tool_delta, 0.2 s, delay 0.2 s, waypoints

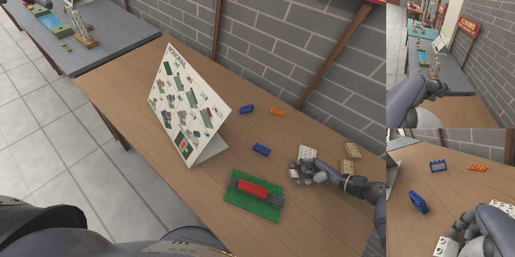R 387 664 253, -73 68 3, 3 0 100, 28, tips 15 17 125, 15 76 126, 6 43 75, -10 40 66, -21 39 60. L -278 120 370, 54 56 63, 72 8 -69, 96, tips 15 12 123, 21 -106 124, 4 -106 125, -13 -107 122, -28 -104 102. Base. Head 13 55. Camera 680, 0 82 57, 100 0 0

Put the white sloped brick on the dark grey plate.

R500500500500500500488t500508500i500493500m500500500r500501499l500499500 L500500500
